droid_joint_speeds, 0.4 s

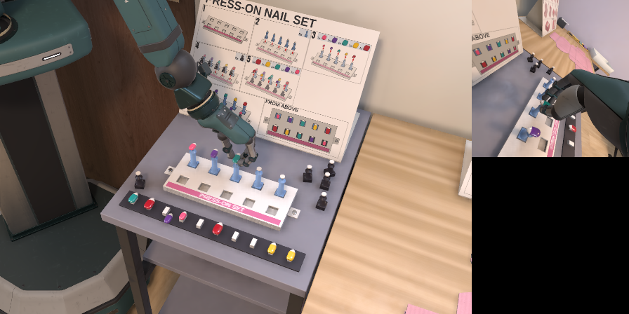R joints -39 43 113 -13 9, 477 367 71, -5 8 -100, 85 53 0, 10, tips 16 34 125, 24 57 126, 7 60 125. Torso joints 650. Base. Camera 1100 -26 828, -59 37 -72, 51 86 2

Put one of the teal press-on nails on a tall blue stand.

[0.00, 0.04, 0.00, -0.05, 0.06, 1.00, 0.000, 0.000, 0.000, 0.000, 0.000, 0.000, 0.000, 0.000, 0.000, 0.000, 0.000, 0.000, 0.000]
